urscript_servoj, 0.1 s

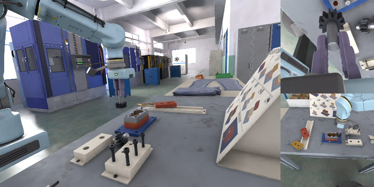R joints -73 -45 -113 99 -67 80 -35, 273 -459 150, 0 0 -100, -26 -96 -1, 15. Torso joints 500. Camera -171 -785 237, 87 46 -18, 45 -89 -8
servoj([-1.2777, -0.7828, -1.9672, 1.7218, -1.1730, 1.4034, -0.6066])
rq_move(201)
set_torso([0.500])

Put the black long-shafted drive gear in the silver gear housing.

servoj([-1.4261, -0.8377, -2.0239, 1.5550, -1.2071, 1.4824, -0.6385])
rq_move(253)
